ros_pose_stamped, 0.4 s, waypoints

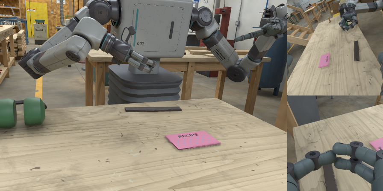R 454 -153 157, 34 85 -40, 93 -37 0, 0, tips 0 -7 129, 12 5 131, -12 5 131. L 472 217 285, 9 -98 -18, -91 -1 -42, 126, tips 0 75 145, 12 -74 147, -12 -74 147. Camera 1169 -479 301, -88 36 -29, 36 93 6
right_pose: {position: {x: 0.4543, y: -0.1533, z: 0.1569}, orientation: {x: -0.694, y: -0.469, z: -0.453, w: 0.307}}
right_gripper: {position: 0.0000}
right_thumb: {thumb_x: 0.0000, thumb_y: -0.0071, thumb_z: 0.1293}
right_index: {index_x: 0.0115, index_y: 0.0050, index_z: 0.1309}
right_middle: {middle_x: -0.0115, middle_y: 0.0053, middle_z: 0.1306}
left_pose: {position: {x: 0.4717, y: 0.2171, z: 0.2846}, orientation: {x: 0.442, y: -0.628, z: 0.557, w: 0.318}}
left_gripper: {position: 0.1261}
left_thumb: {thumb_x: 0.0000, thumb_y: 0.0752, thumb_z: 0.1454}
left_index: {index_x: 0.0115, index_y: -0.0741, index_z: 0.1465}
left_middle: {middle_x: -0.0115, middle_y: -0.0741, middle_z: 0.1465}

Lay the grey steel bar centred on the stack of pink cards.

right_pose: {position: {x: 0.4537, y: -0.1486, z: 0.1556}, orientation: {x: -0.699, y: -0.476, z: -0.439, w: 0.303}}
right_thumb: {thumb_x: 0.0000, thumb_y: -0.0099, thumb_z: 0.1284}
right_index: {index_x: 0.0115, index_y: 0.0099, index_z: 0.1295}
right_middle: {middle_x: -0.0115, middle_y: 0.0100, middle_z: 0.1292}
left_pose: {position: {x: 0.4712, y: 0.2168, z: 0.2850}, orientation: {x: 0.441, y: -0.628, z: 0.556, w: 0.318}}
